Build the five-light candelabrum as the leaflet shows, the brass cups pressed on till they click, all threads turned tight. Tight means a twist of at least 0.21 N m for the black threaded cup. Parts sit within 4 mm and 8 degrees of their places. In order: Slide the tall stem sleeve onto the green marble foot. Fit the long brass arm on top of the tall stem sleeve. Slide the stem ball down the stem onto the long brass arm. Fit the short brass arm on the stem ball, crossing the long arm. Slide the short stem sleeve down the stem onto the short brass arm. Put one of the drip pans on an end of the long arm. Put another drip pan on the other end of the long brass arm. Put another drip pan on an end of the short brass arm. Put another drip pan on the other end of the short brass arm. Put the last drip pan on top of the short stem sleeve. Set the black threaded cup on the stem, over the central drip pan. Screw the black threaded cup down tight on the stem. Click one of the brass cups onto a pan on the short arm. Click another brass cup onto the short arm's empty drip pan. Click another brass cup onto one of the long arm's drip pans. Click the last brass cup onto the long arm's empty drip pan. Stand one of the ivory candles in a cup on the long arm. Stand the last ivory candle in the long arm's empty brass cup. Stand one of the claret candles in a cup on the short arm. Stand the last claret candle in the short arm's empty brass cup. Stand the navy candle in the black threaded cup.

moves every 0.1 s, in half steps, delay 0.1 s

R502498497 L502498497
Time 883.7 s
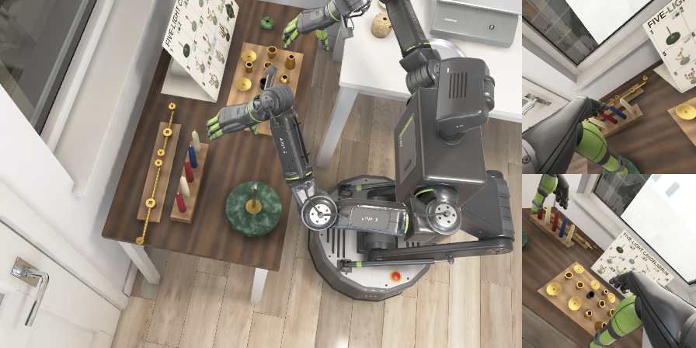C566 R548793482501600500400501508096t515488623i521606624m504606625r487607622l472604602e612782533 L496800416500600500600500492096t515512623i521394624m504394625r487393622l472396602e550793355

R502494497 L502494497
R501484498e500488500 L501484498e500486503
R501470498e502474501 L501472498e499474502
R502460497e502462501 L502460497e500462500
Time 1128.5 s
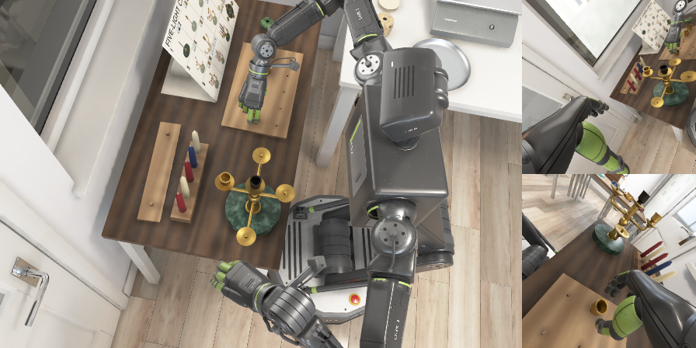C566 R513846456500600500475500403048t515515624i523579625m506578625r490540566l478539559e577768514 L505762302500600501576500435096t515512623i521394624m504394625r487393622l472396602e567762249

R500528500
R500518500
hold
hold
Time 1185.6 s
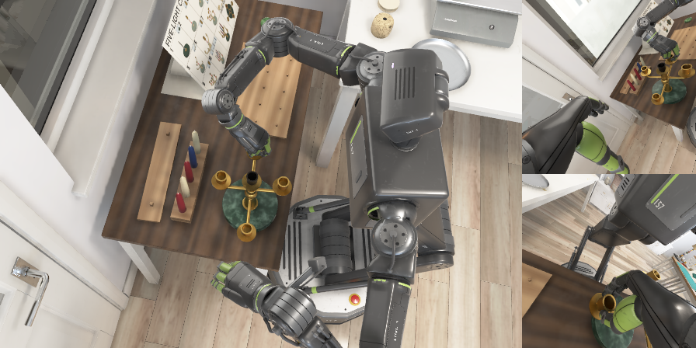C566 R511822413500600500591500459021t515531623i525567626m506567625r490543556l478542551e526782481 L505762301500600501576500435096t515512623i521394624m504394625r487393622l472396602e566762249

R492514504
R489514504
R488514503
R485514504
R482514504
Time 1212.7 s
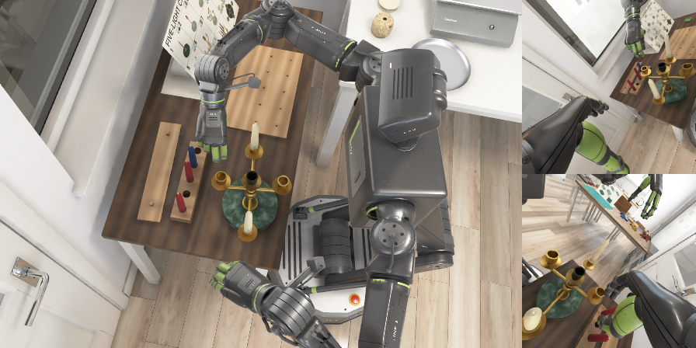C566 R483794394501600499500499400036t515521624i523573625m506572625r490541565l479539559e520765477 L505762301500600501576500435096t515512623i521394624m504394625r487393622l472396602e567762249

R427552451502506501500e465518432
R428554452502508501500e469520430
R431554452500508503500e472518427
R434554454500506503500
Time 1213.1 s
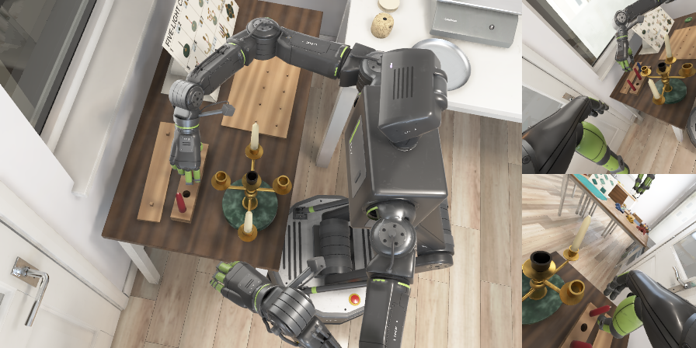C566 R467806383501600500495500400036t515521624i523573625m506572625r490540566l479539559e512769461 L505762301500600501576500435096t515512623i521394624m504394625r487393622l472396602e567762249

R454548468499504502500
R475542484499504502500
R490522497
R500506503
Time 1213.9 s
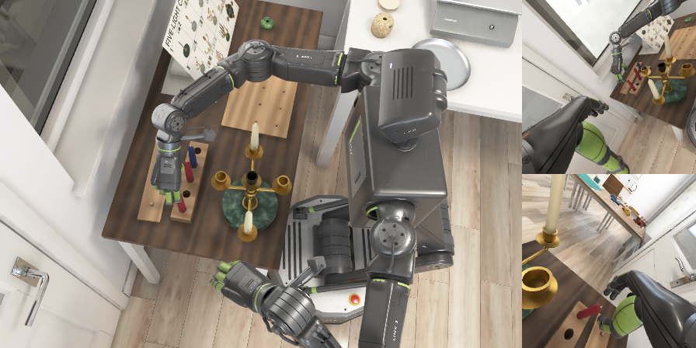C566 R458816377500600500492500400036t515521624i523573625m506572625r490540566l479539559e511773453 L505762301500600501576500434096t515512623i521394624m504394625r487393622l472396602e567762249

R500544503
R502546504
R503544502
R502538501
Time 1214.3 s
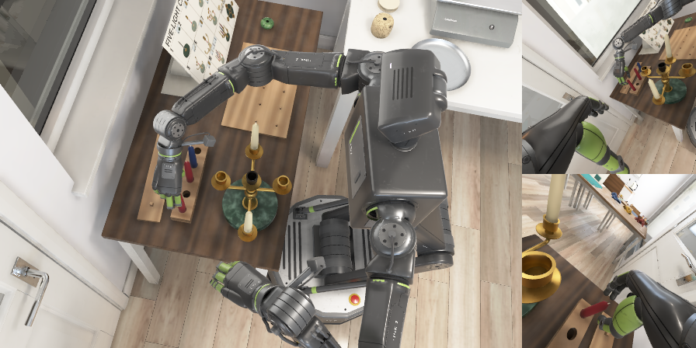C566 R458827377500600500492500400036t515521624i523573625m506572625r490540566l479539559e512779452 L505762301500600501576500435096t515512623i521394624m504394625r487393622l472396602e567762249

R502520501
hold
hold
R503498502t500505500i500494500m500494500
Rt500511500i500488500m500488500
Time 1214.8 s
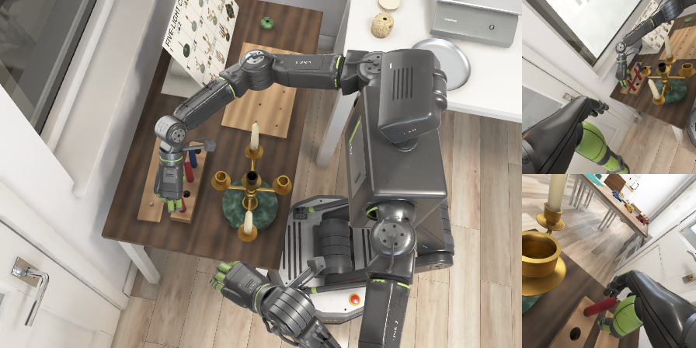C566 R458831377500600500492500400036t515522624i523572626m506572625r490540566l479539559e512780452 L505762301500600501576500435096t515512623i521394624m504394625r487393622l472396602e567762249

Rt500511500i500488500m500488500
Rt500510500i500494500m500495500
Rt500503500i500495500m500495500
Rt500500499i500497499m500499499
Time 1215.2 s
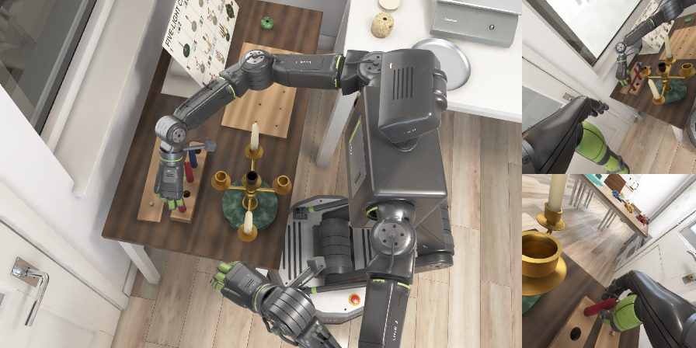C566 R458831377500600500492500400014t515532624i524561626m506561625r490540566l479539559e512781452 L505762301500600501576500435096t515512623i521394624m504394625r487393622l472396602e567762249

Rt501505498i499494498m500496498r500500499l500500499
Rt502512496i499494497m500495497r500500497l501500497
R502494501t502513496i499494498m500495498
R502470501t502513496m500495498r500500497l501501497e496480502
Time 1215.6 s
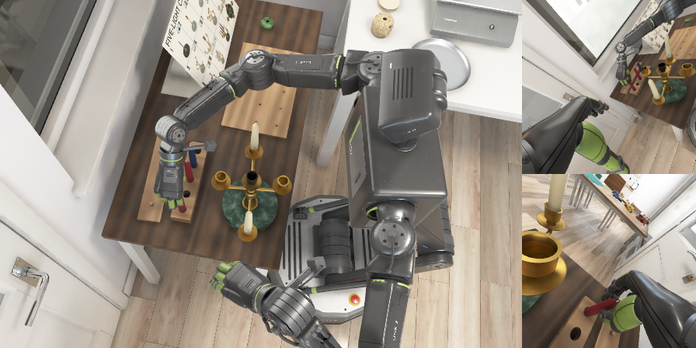C566 R458831377500600500492500400011t515533624i524559625m506558624r490540564l479539558e512780452 L505762301500600501576500435096t515512623i521394624m504394625r487393622l472396602e567762249

R503442502i499493498r500500497e494466505
R512416504l500500498e497458515
R522402507r500500497l500500498e497454520
R534398508e499452524
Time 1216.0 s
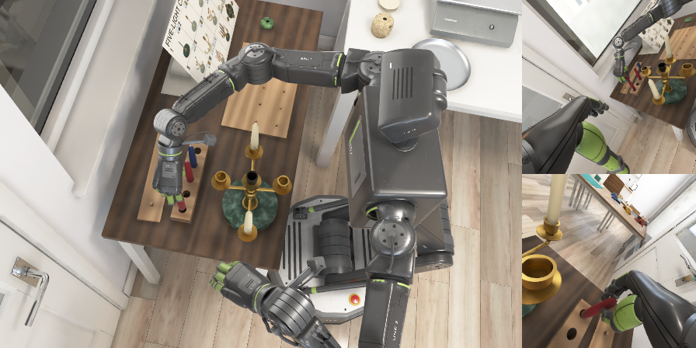C566 R459820377500600500492500400010t515534623i524559625m506558624r490540561l479540555e511774454 L505762301500600501576500435096t515512623i521394624m504394625r487393622l472396602e567762249

R542398511r500501497l500501498e505450531
R546400512
R546402512
R547402510r499501499l500501498
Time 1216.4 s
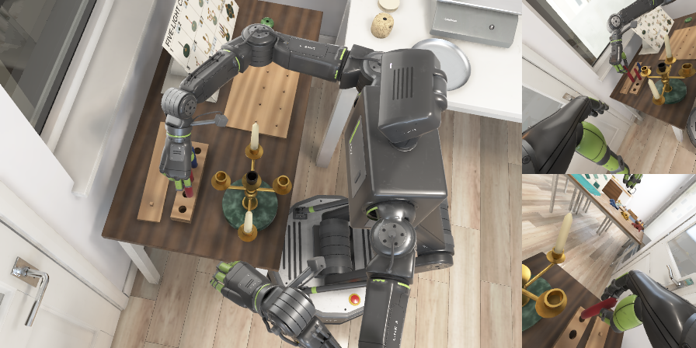C566 R467798379500600500492500400010t515534623i524559625m506558624r490541558l479541553e512764461 L505762301500600501576500435096t515512623i521394624m504394625r487393622l472396602e567762249

R549402511
R555410513
R561426515t501511497i498492498r500501499
R561458515e516472529
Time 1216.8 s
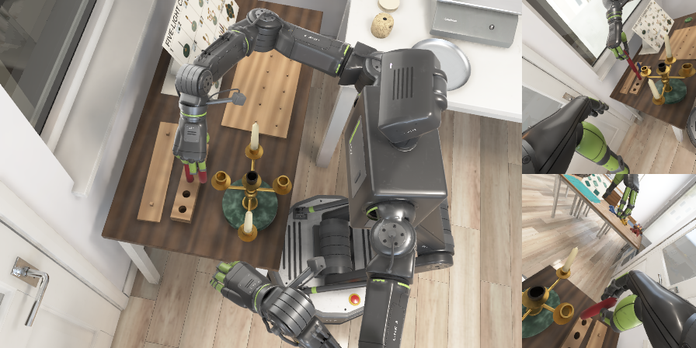C566 R479776381500600500492500400009t515534623i525560625m506558624r490542557l478542551e515753467 L505762301500600501576500435096t515512623i521394624m504394625r487393622l472396602e567762249

R553488512e514488528
R533500509500500500500
R512500504
hold
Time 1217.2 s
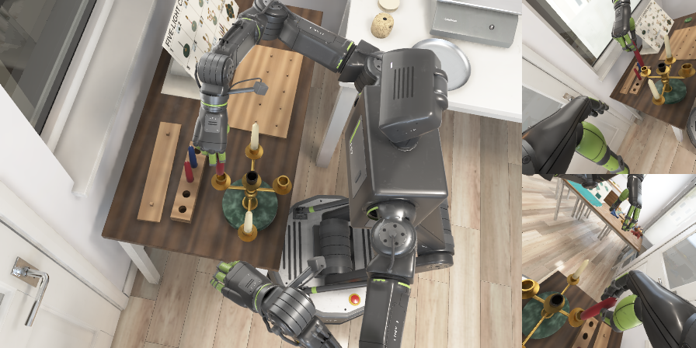C566 R488773383500600500491500400009t515534624i525559626m506558624r490542556l478542551e517751471 L505762302500600501576500434096t515512623i521394624m504394625r487393622l472396602e567762249

Ri498491497m500496499r500501500
hold
hold
hold
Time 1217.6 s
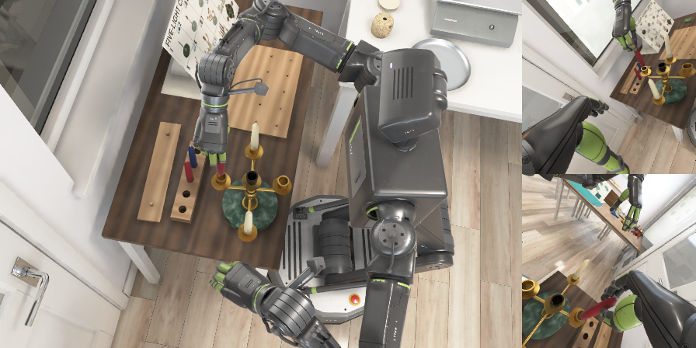C566 R488773383500600500492500400009t515534624i525559626m506557625r490543556l478542551e517751471 L505762301500600501576500435096t515512623i521394624m504394625r487393622l472396602e567762249

hold
hold
R499504504496500499500
R498510506491500498500
R500512507
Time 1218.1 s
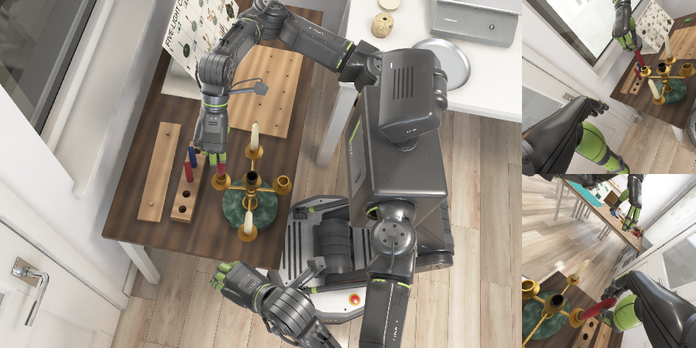C566 R488773383500600499492499400009t515534624i525559626m506557625r490543556l478542551e517752471 L505762301500600501576500435096t515512623i521394624m504394625r487393622l472396602e567762249

R500510507496500499500
R500510503
R502510501
R503512502
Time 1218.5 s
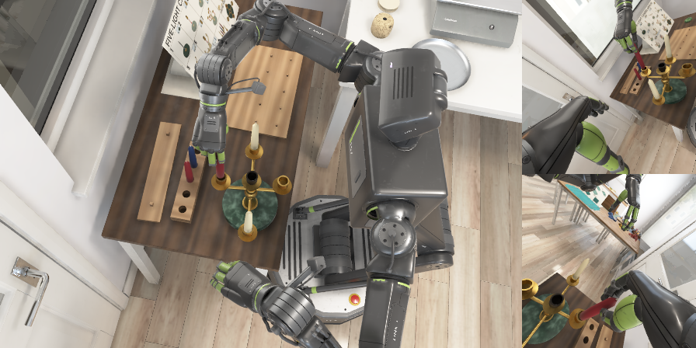C566 R487776384501600495492495400009t515534624i525559626m506557625r490543556l478542551e517755473 L505762301500600501576500435096t515512623i521394624m504394625r487393622l472396602e567762249

R503516502
R502522504
R502524504
R502520501
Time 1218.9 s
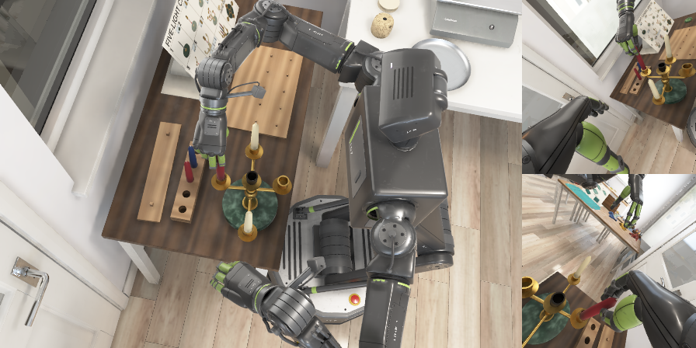C566 R487781384501600495492495400009t515534624i525559626m506557625r490543556l478542551e518758474 L505762301500600501576500435096t515512623i521394624m504394625r487393622l472396602e567762249

R502514501
hold
hold
R502502504t502511496i497491496
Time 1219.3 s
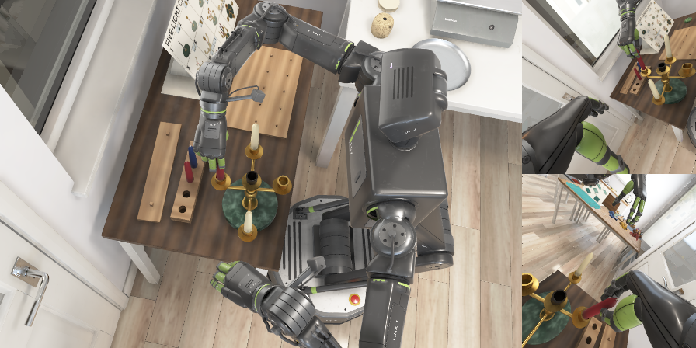C566 R487783384501600495492495400009t515534624i525559626m506557625r490543556l478542551e518759474 L505762301500600501576500435096t515512623i521394624m504394625r487393622l472396602e567762249

R500502503
R500504503
hold
hold
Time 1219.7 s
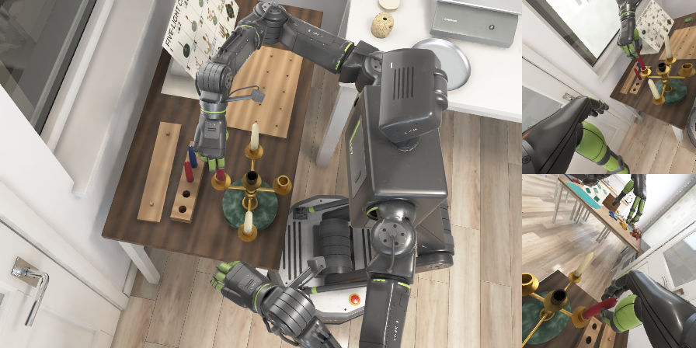C566 R487784384501600495492495400010t515533623i524559625m506557624r490543556l478542551e518760474 L505762301500600501576500435096t515512623i521394624m504394625r487393622l472396602e567762249

Rt502509498i499493498m500498499
R502502501t501503499i500498499m500499499
R502500501t500499500i500501500m500501500
R503494502t500497500i499503500m500503500
R503474502t500495500i499505500m500505500
R500448503t500488501i500512500m500515501r500498503l500499504
R495430504500502500500t500491501m500513501r500499503l500499503
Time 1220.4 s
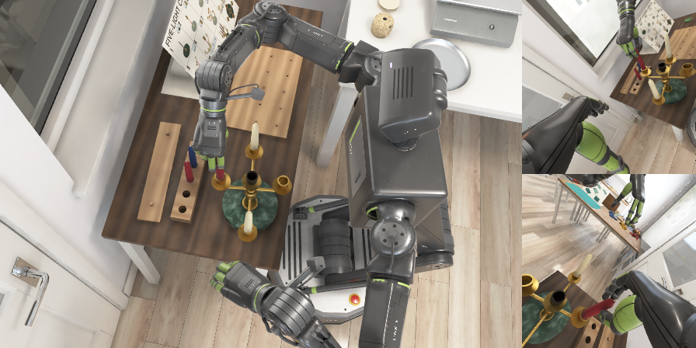C566 R487778384501600495492495400023t515527624i523566625m506564624r490543557l478541552e517757473 L505762301500600501576500435096t515512623i521394624m504394625r487393622l472396602e567762249

R485430507500506500500i500506500m500508501r500498506l501498505e495460484
R459472512500518500500t500499500r500500504l500500503e497476490
R435522517503528500500r500500504l500500503e498502496
R431560519503534500500r500500502l500500503e499518502
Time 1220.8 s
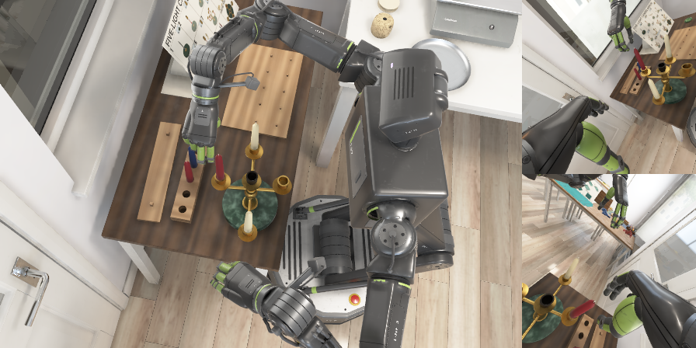C566 R478773386501600496479496402036t515522624i523572625m506572625r490541563l478540557e517752471 L505762301500600501576500435096t515512623i521394624m504394625r487393622l472396602e567762249

R441576516502534501500r500500502l500500502e499528504
R450580518502534501500r500500502e503532510
R455582521502534501500l501500501e504528511
R467584531502534501500r500499501
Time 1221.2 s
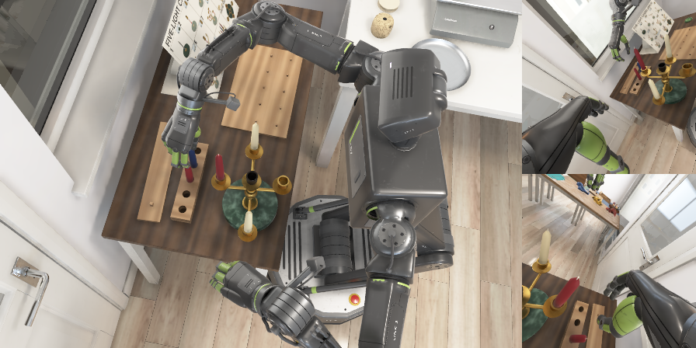C566 R465790389500600498455498411036t515522624i523572625m506572625r490541565l478540559e517758473 L505762301500600501576500435096t515512623i521394624m504394625r487393622l472396602e567762249

R482586541502534501500r500499501
R493586550502534501500l500499501
R499580549502532501500
R501566536502522501500
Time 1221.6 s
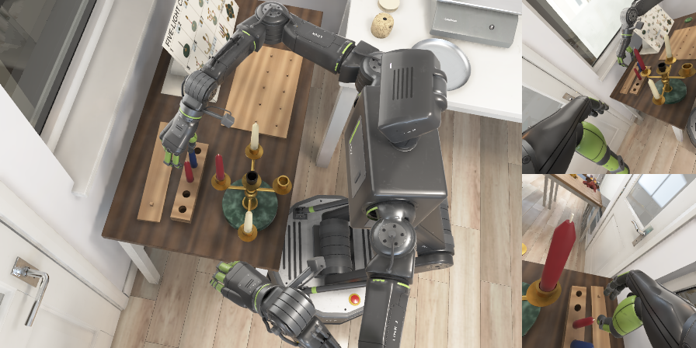C566 R463809399500600499434499425036t515522624i523572625m506572625r490540566l479539560e522766480 L505762302500600501576500435096t515512623i521394624m504394625r487393622l472396602e566762249

R501548518502512501500
R502524507
hold
R502498501500500500500
